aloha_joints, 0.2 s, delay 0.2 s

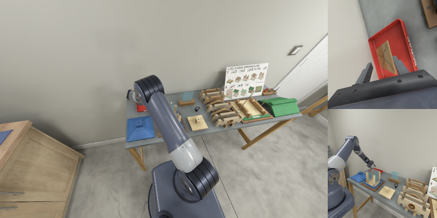R joints -24 63 63 -52 43 -23, 698 152 89, 53 -35 -77, -82 1 -57, 60. Torso joints 595. Base. Head -12 50. Camera 17 139 756, 63 -13 -77, -21 -98 0
[-0.416, 1.100, 1.092, -0.902, 0.753, -0.409, 0.54, 0.595, 0.000, 0.000, 0.000, -0.209, 0.873]

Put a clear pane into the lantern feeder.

[-0.428, 1.101, 1.158, -0.959, 0.721, -0.322, 0.54, 0.595, 0.000, 0.000, -0.001, -0.210, 0.871]
